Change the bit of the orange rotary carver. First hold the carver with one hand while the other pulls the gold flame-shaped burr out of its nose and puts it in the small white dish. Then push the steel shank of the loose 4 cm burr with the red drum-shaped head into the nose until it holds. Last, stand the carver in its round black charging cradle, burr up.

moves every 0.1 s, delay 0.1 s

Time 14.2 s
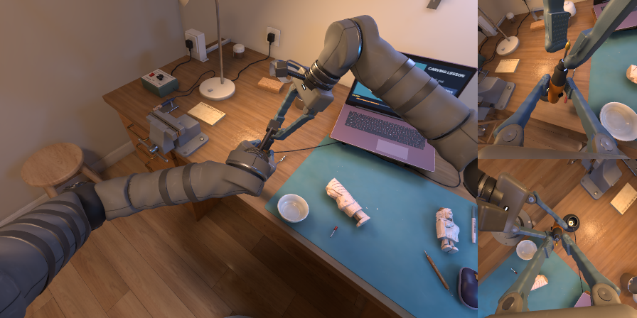C550 R522609363458591504477486596019e604577303 L515629365522559578578537449031e419608307

R500499499500500500481
hold
R500500500
hold
hold
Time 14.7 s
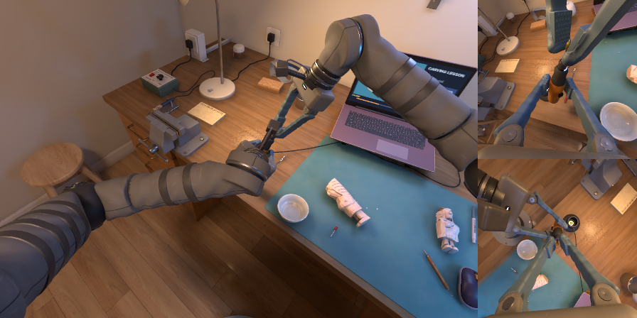C550 R522609362458591504477486596002e604577303 L515629365522559578578537449031e419608307

hold
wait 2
R501498500
R501497500
R502496500
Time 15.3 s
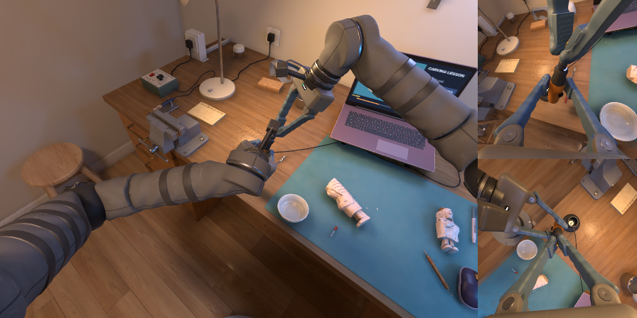C550 R522609362458591504477486596002e604577303 L515629365522559578578537449031e419608307

R502495500
R502496500 L500499499
R502496500
hold
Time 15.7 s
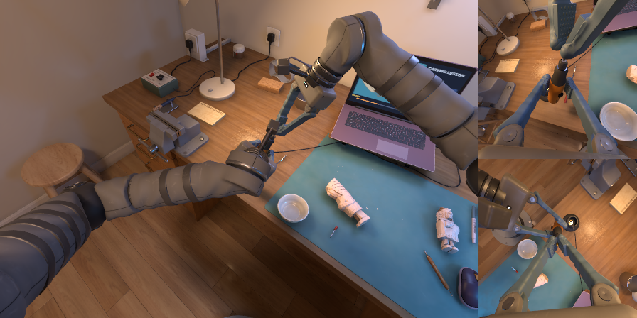C549 R527608367458591503476486596002e608577308 L519629370522559578578537449031e423609312

hold
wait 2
R501497500
R502495499
R504493498
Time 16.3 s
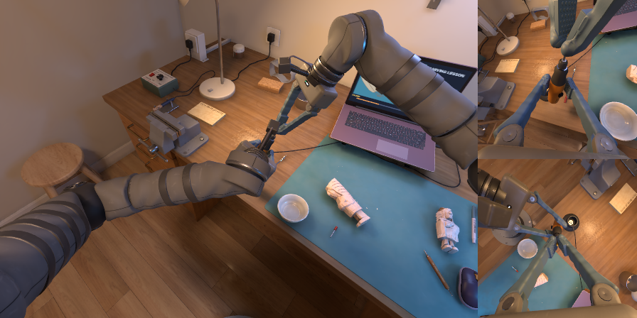C550 R524606362458591504477485596001e605575303 L515629365522559578578537449031e419608307

R507495495499502501500
R509505489498505502500e510513489
R511518482497509504500
R511533475496512505500
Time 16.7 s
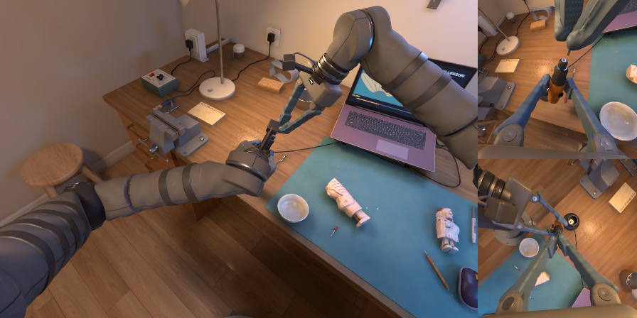C550 R526607359457590504481486597001e608578300 L515629365523559578578537449031e419608307

R511544470495514506500
R511550467495515507500
R512552466495516507500
R512553466495516507500e519545446
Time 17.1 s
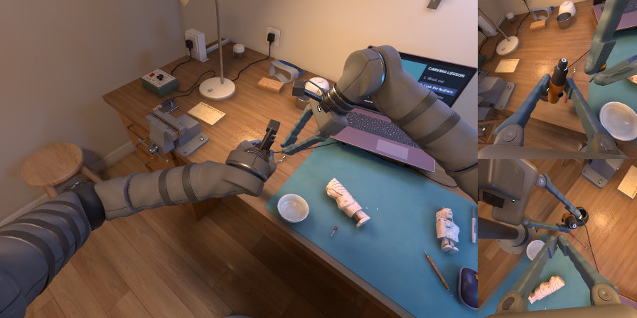C550 R529620351452587507496490599001e616592286 L515629365523559578578537449031e419608307

R511553466495516507500
R510551467495516507500
R510546470496515506500
R509537476496512505500
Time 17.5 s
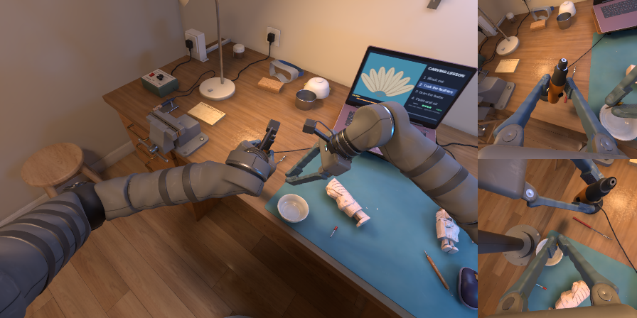C549 R537638344446584511515496599001e625606273 L519629370523559578578537449031e423609312

R506526483497508503500
R503515490
R501507495499502501500
hold
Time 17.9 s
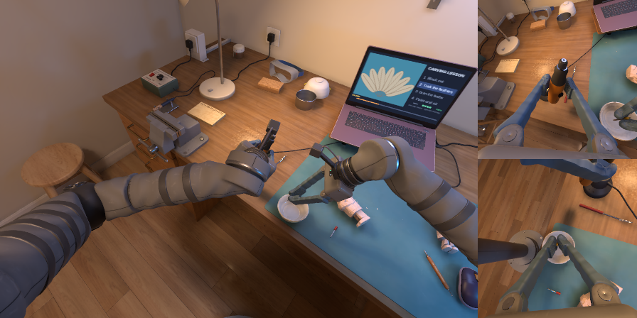C549 R539647339445582514525500597001e626609265 L519629370522559578578537449031e423609312

hold
hold
R500504500
R500510500
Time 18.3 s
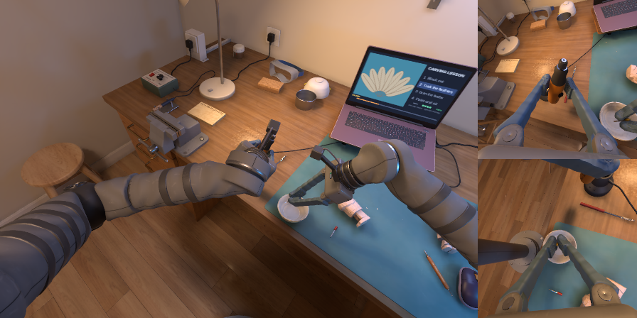C550 R535647334444582514525501597001e622609260 L515629365522559578578537449031e419608307

R500518499
R501525499
R501526499501500500500
R501524500
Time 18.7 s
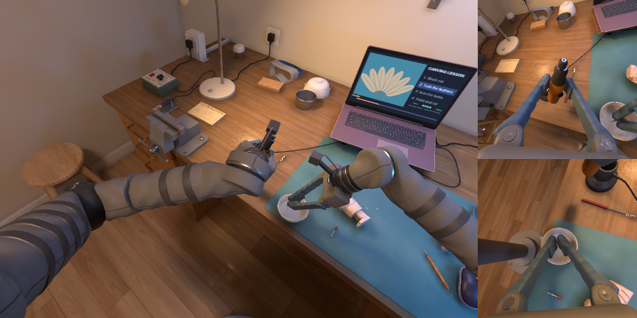C550 R535654334444582514525501597001e621611258 L515629365522559578578537449031e419608307

R500517500
R500512500
R500506500
R500503500500500500510
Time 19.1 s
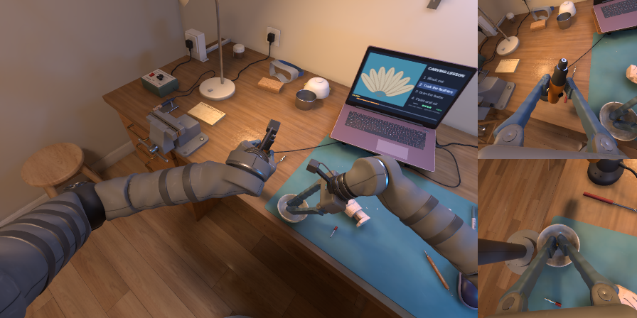C549 R539659338444582514525500597001e625613261 L519629370522559578578537449031e423609312

hold
hold
hold
hold
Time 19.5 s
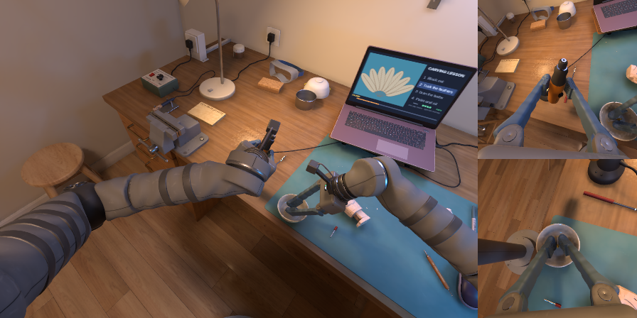C550 R535659334444582514525500597016e621612257 L515629365522559578578537449031e419608307

hold
hold
hold
R501493500e500500500
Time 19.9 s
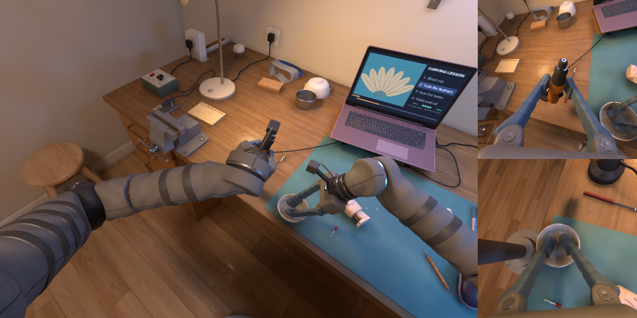C550 R535659334444582514525500597016e621612257 L515629365522559578578537449031e419608307

R502485499e502497501
R504473499500501500500e506492503
R506465499499502499500e509487505
R508464498498505499500
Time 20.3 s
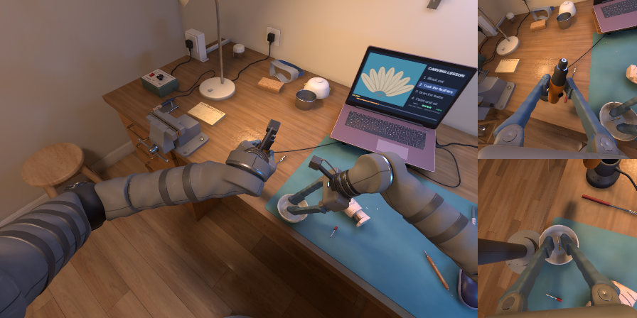C550 R536652333445582515526500597016e622610257 L515629365522559578578537449031e419608307

R509470497496509499500
R510482497495514499500
R511493497493518498500
R511500496492521498500
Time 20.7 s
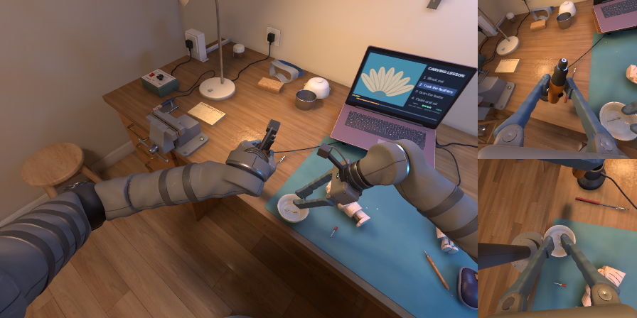C550 R539644332448583518539504592016e625607257 L515629365522559578578537449031e419608307

R512502496492522497500
R512504496492523497500
R512504496492523497500
R512504496492523497500
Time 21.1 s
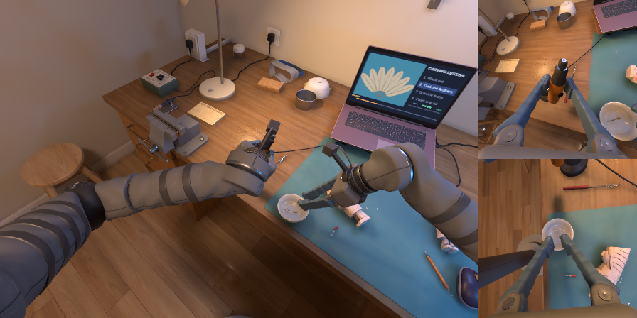C550 R544645331457587523564512576016e625608255 L515629365522559578578537449031e419608307

R512504496492523497500e498504496
R512504496492523497500e497505497
R512504496492522498500e498503499
R512504496492522497500e503495503
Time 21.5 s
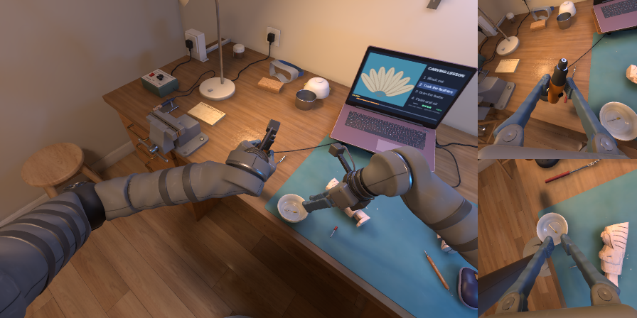C550 R548646330466591525582516556016e625609254 L515629365522559578578537449031e419608307

R512504496492522497500e508487507
R512503495492523497500e510483509
R512503495492523497500e510483509
R512503495492523497500e509482511
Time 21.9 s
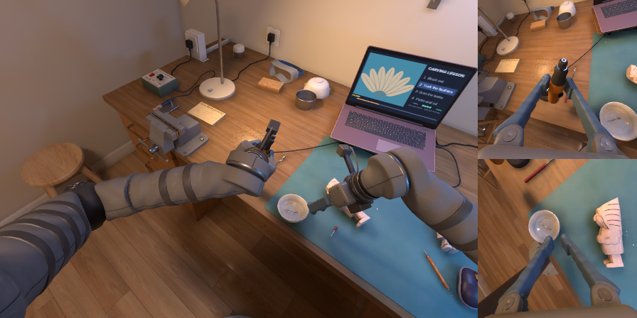C550 R551647328474593524592517534016e628605256 L515629365522559578578537449031e419608307

R512504495492523497500e508482512
R512504495491523498500e507483511
R513504495491523498500e506484511
R512504495492523498500e504486511
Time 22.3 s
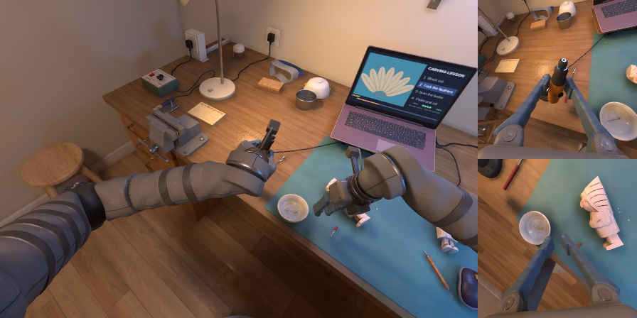C550 R555649327482596521598516507016e630599260 L515629365522559578578537449031e419608307

R512504495492522497500e504486512
R512503495492522497500e503487512
R513503495492523497500e503486512
R512503495492523497500e502487511
